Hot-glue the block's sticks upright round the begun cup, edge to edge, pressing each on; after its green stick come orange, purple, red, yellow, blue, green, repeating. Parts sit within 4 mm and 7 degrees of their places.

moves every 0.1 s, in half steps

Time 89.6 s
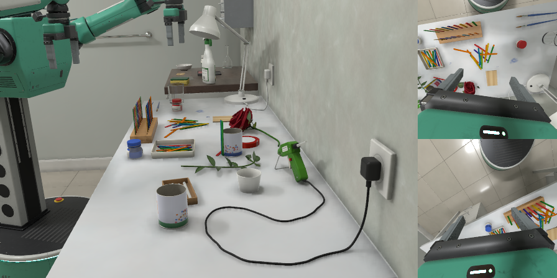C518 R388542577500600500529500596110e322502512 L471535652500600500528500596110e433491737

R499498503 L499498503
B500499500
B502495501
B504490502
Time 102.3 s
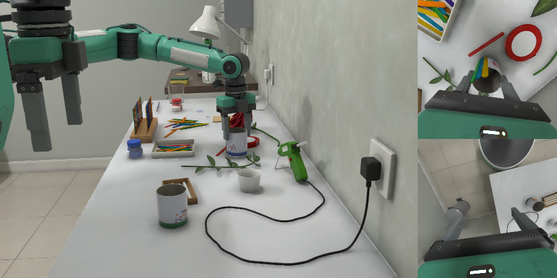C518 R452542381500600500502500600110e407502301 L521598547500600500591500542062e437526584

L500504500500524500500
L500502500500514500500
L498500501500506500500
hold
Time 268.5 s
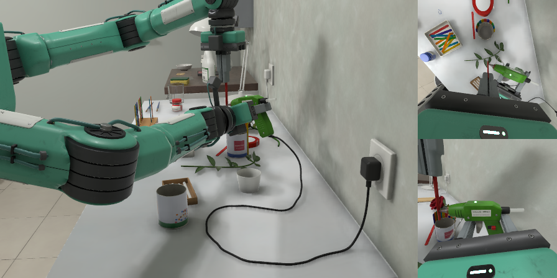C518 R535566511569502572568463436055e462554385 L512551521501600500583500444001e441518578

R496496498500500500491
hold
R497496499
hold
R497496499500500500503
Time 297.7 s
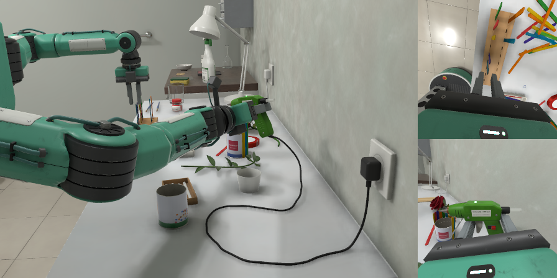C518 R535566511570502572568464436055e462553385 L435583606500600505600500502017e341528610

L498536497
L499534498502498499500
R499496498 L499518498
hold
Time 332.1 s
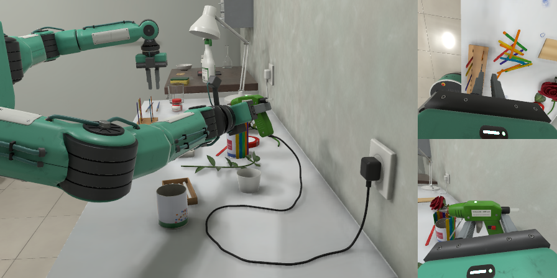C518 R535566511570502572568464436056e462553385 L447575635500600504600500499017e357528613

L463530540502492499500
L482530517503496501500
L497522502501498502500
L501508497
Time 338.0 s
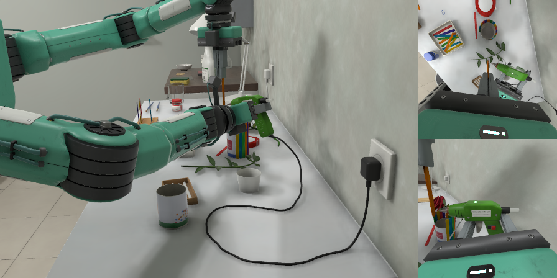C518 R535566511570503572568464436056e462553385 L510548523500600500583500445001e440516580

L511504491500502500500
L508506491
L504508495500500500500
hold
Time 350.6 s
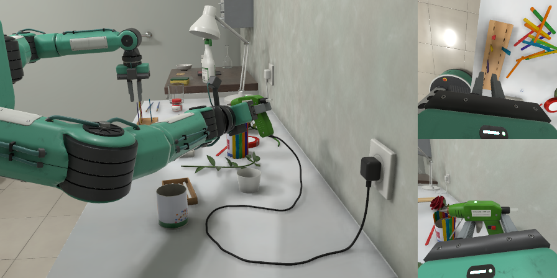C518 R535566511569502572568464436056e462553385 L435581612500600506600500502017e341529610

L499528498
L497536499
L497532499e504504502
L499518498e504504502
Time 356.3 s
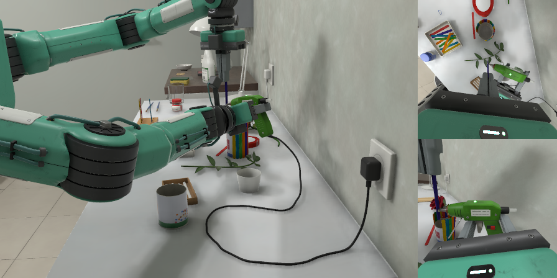C518 R535566511569503572568464436052e462553385 L512550522501600500583500444001e441517579

L498508497
L496518498
L497526499
L499528498
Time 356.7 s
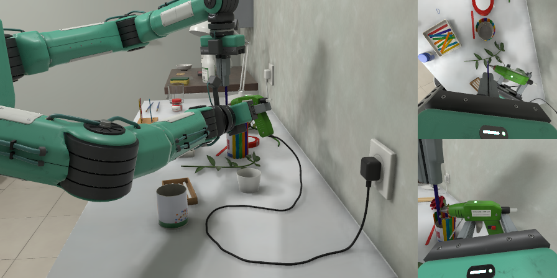C518 R535566511569503572568464436056e462552385 L512554522501600500583499444001e441519579

L498524497
L496518498
L497510499
hold
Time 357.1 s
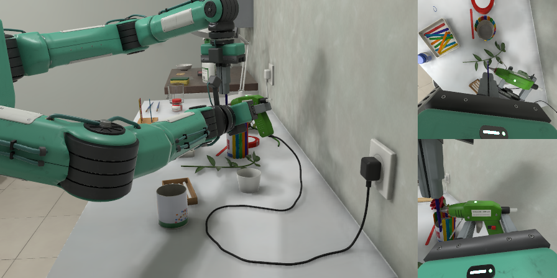C518 R535566510569503572568464436056e462552385 L512558521501600500583499444001e441521580

hold
R499498498502500499490
hold
hold
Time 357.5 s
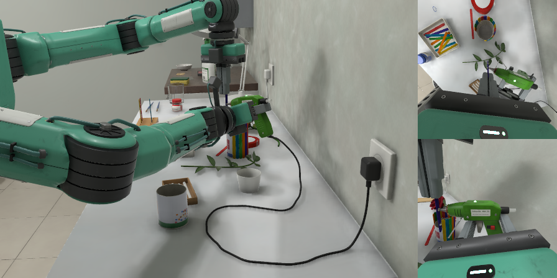C518 R535566510569502572568464436053e462553385 L512559522501600500583499444001e441521580

hold
R496496498500500500503 L498498497
L498502497
L496504500
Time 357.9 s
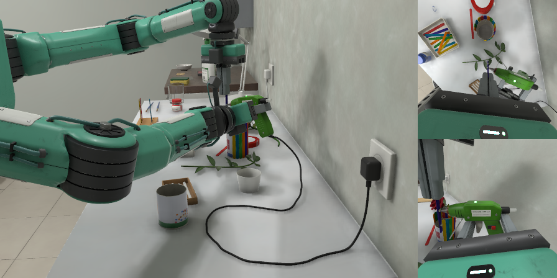C518 R535566511569502572568464436056e462553385 L512559521501600500583499444001e441521580

L485504513
L475502533500496500500
R497496499 L476496562500484500500e464498534
L483496586500476500500
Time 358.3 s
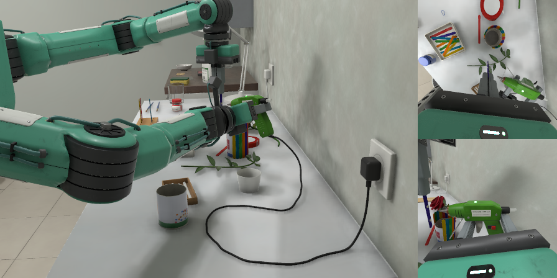C518 R535566511569502572568464436056e462553385 L508560532501600500587499451001e435521585

L486516591501470502500
L489544580499468503500
L495570547498470501500
L500586516500474500500
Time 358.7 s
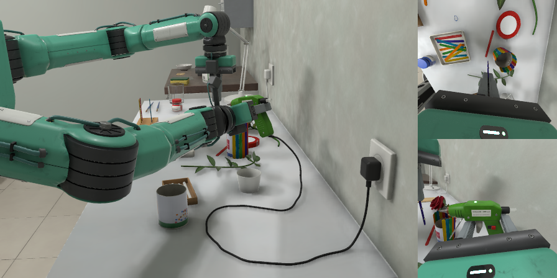C518 R535566511569502572568464436056e462553385 L507571546500600499596500472001e427526593

L508580498502484499500e507524496
R498496497 L515564494
L516544495500498500500
L511532496
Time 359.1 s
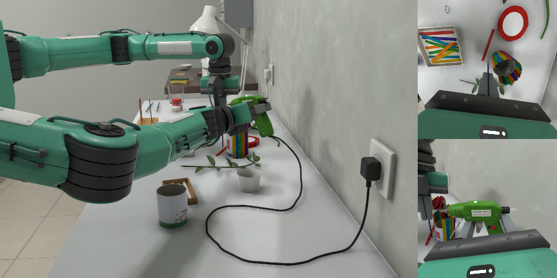C518 R535566510569502572568464436056e462553385 L510585545499600500597500477001e429530591

L505516497
L499502498
L497496499
hold
hold
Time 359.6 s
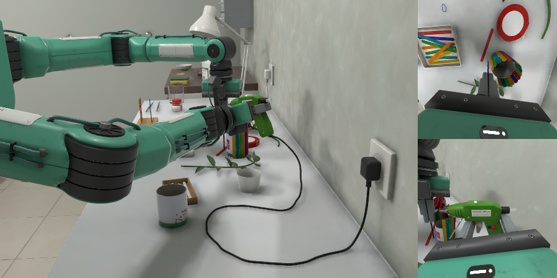C518 R535566511569502572568464436056e462553385 L511586545500600500597500477001e429531591

L503498498502512499500
L507498496502522499500
L507498496502518499500
L503500498500508500500
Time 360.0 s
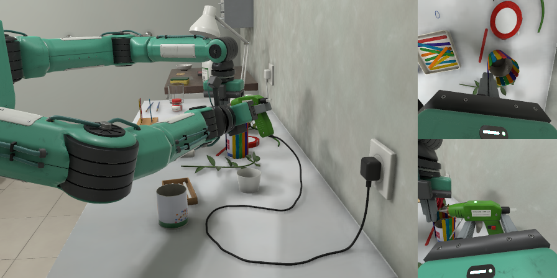C518 R535566510569502572568464436056e462553385 L512587545500600501594500466001e430531590

L501502502500508500500
L499506503500510500500
L499506503500508500500
L498506501
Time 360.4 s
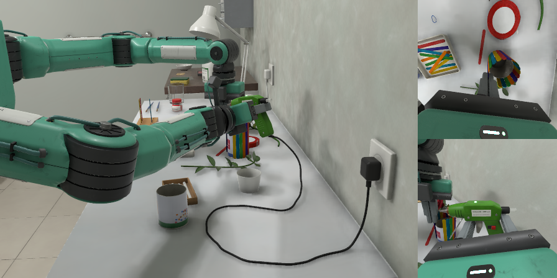C518 R535566511569502572568464436056e462553385 L513588546500600500592500460001e430532590

L498506501502496499500
L500506500502490499500
L502504499500484500500
L502502499500482500500
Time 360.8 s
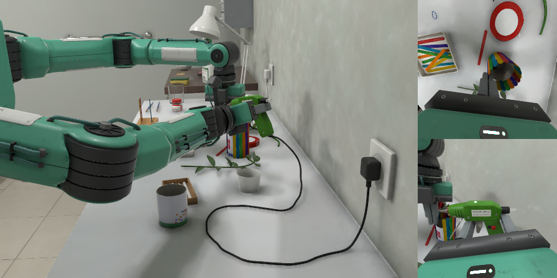C518 R535566511569502572568464436056e462553385 L513590546500600501594500467001e431533590

L501502497500482500500
L499500498500484500500
L499500498500490500500
L499498498500498500529
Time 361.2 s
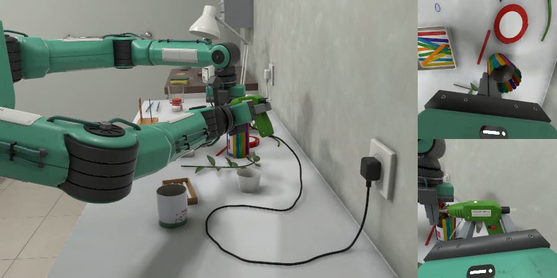C518 R535566511569502572568464436056e462553385 L514591546499600501597501478001e431533589

hold
hold
hold
L498498501
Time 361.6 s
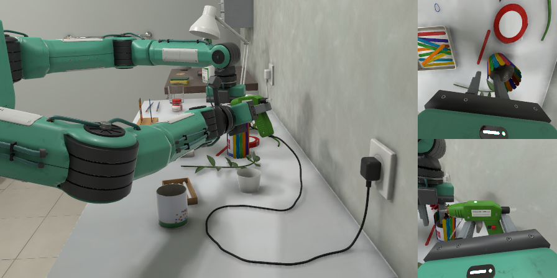C518 R535566511569502572568464436056e462553385 L514591546499600501597501477030e431533589

L500504504499496498500
L502514508499494498500e502500499
L502532508
L501542506500498500500
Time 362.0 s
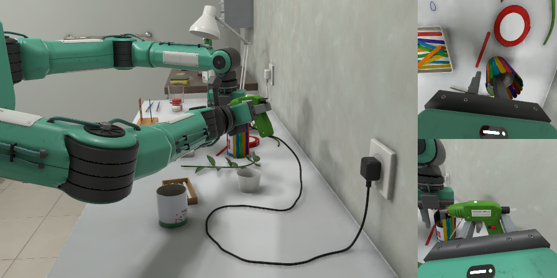C518 R535566511569502572568464436056e462553385 L514596548500600500598500480030e431534590

L499538503
L499526498
L499510498
hold
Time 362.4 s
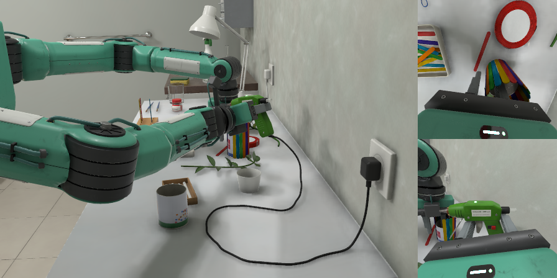C518 R535566510569502572568464436056e462553385 L515601549500600500598500480030e431537589

hold
L496496498502500499477
hold
hold
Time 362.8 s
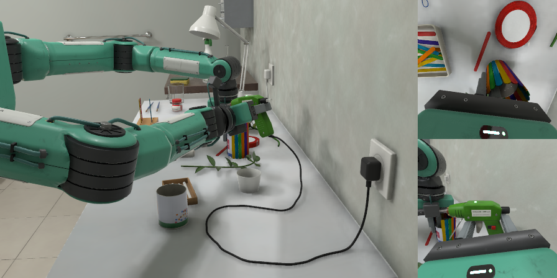C518 R535566510569502572568464436056e462553385 L514601548500600501598500480006e431536589

L499498498
hold
L498498501500508500500
L498498504500516500500
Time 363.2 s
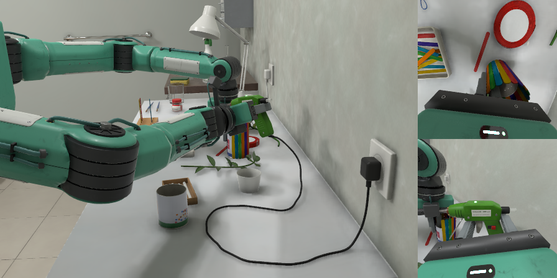C518 R535566510569502572568464436056e462553385 L515601549500600500597500476006e431537589

L498498504500520500500
L498498504500520500500
L498498504500520500500
L498498504500518500500
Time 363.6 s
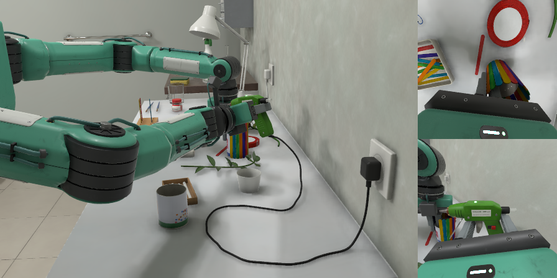C518 R535566511569502572568464436056e462553385 L514601550500600500592500462006e430537590

L498498501500512500500
hold
hold
L499498498500500500514
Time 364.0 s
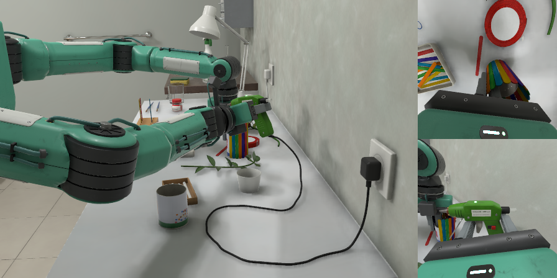C518 R535566511569502572568464436056e462553385 L515601550500600500591500459006e430537590

hold
hold
hold
L496494498
L496484498
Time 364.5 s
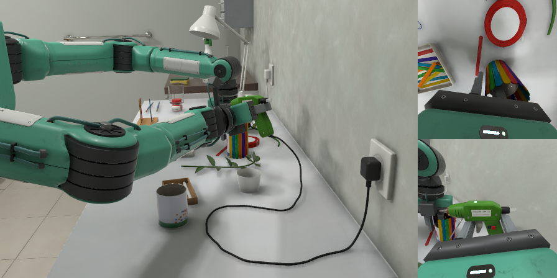C518 R535566511569502572568464436056e462553385 L515601550500600500591500459020e430537590

L499468498
L499442498
L496418498500498500500e502470499
L494402501500494500500e503458501
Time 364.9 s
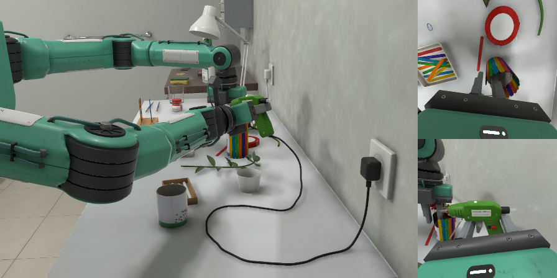C518 R535566510569502572568464436056e462553385 L515590550500600500591500459020e430533590

L484402509502492499500
L462434534502490499500
L439466558502488499497
L425490573502488499500
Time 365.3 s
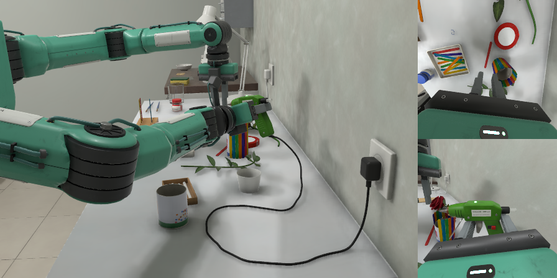C518 R535566510569502572568464436056e462553385 L507575558501600501594499466017e422527596

L423496574501490502500
L424498572501490502500
L423498570503490501500
L424498572502490499500
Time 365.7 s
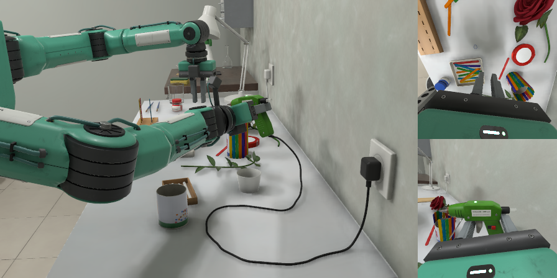C518 R535566510569502572568464436056e462553385 L491575574501600502596500473017e403528606

L422498573500490500500
L422498573501490502500
L424498572503490501500
L424498572502488499500
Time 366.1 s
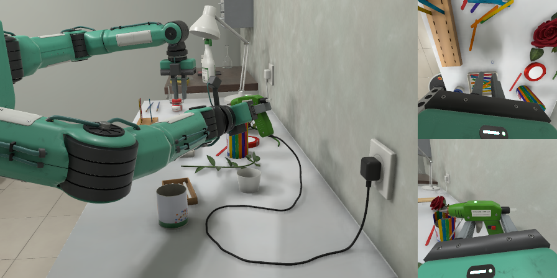C518 R535566511569502572568464436056e462553385 L475575591501600503598500481017e384528612

L424496572500488500500
L424496572501490502500
L424498572503490501500
L422498573503490501500
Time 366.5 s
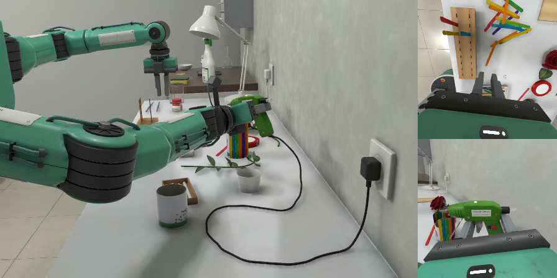C518 R535566511569502572568464436056e462553385 L458575607501600504599500489017e365528613

L422496573502490499500e429504497
L422498573502490499500e434506494
L425500571503490501500e440504493
L431504565503490501500e449500492
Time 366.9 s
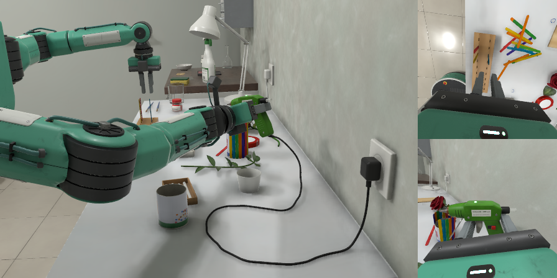C518 R535566511569502572568464436056e462553385 L442575624501600505600500497017e349528611

L440512556502490499500e456500491
L463520533500492500500e476500495
L487524510e496500500
L497516499501498502500e504500502
